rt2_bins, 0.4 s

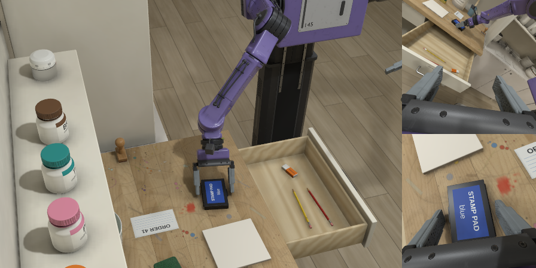R 587 -548 157, 60 -11 -79, -19 -98 0, 94. L 498 77 364, -7 -91 -40, -90 -12 42, 94. Camera 1687 -931 1390, -72 22 -66, 28 96 1

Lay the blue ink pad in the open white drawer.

0 128 128 128 128 128 128 58 128 128 128 128 128 128 0
